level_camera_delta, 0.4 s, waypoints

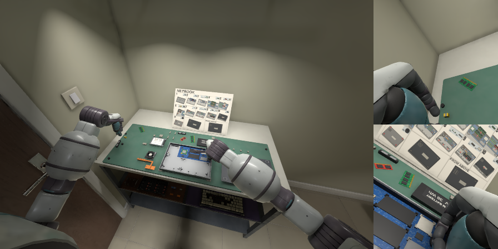R 138 702 512, -1 100 5, 20 -5 98, 0, tips 24 48 130, 29 64 132, 9 53 89. L -408 574 600, -2 100 7, 21 7 -97, 5, tips 21 -40 153, 24 -77 155, 9 -54 93. Base. Head 13 41. Camera 722, 0 65 76, 100 0 0

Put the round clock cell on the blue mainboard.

R500495500t500499501i499503501m500500493 L500500500500500500501t500500500i500500500m499500500 B500500500 E500500
